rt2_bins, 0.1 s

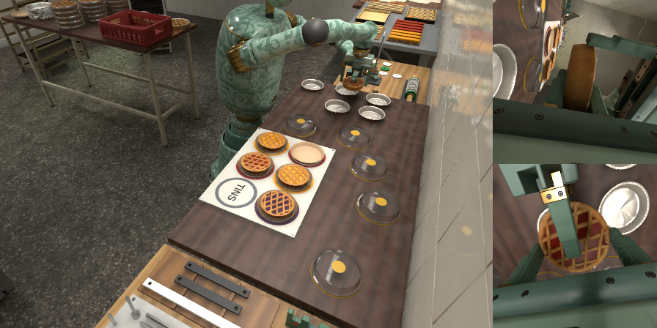R 517 23 150, 1 2 -100, 100 1 1, 95. L 513 22 138, 1 -100 -1, 0 -1 100, 25. Base. Camera 667 -1345 790, -33 67 -66, 89 45 0

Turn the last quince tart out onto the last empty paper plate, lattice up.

0 128 128 128 128 128 128 43 127 128 128 127 128 128 149 128 128 128
